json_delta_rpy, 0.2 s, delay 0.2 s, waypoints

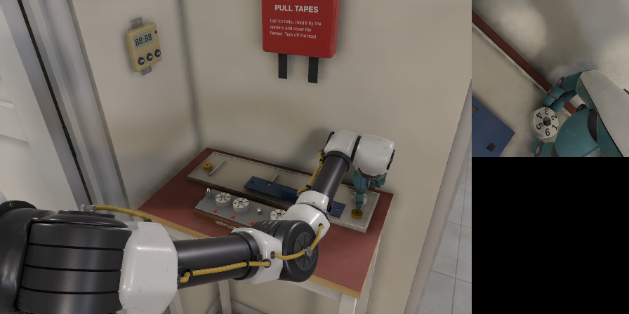R 589 -567 885, 0 0 -100, 98 -19 0, 48, tips 15 15 124, 24 78 125, 6 78 125, -10 40 66, -21 39 59. Base. Camera -214 -405 1525, 82 16 -54, 15 -99 -6

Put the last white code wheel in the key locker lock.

{"arm": {"position": {"x": 0.2, "y": 0.3, "z": 0.1}, "rotation": {"roll": 0.1, "pitch": -0.2, "yaw": 0.7}, "grip": 0.31, "thumb": {"thumb_x": 0.0, "thumb_y": 12.0, "thumb_z": 0.0}, "index": {"index_x": -1.0, "index_y": -12.0, "index_z": 0.0}, "middle": {"middle_x": 0.0, "middle_y": -11.0, "middle_z": 0.0}, "ring": {"ring_x": -0.1, "ring_y": 0.2, "ring_z": -0.5}, "little": {"little_x": 0.3, "little_y": 0.0, "little_z": 0.0}}, "base": {"forward": 0.0, "left": -0.1, "turn_left": 0.0}}
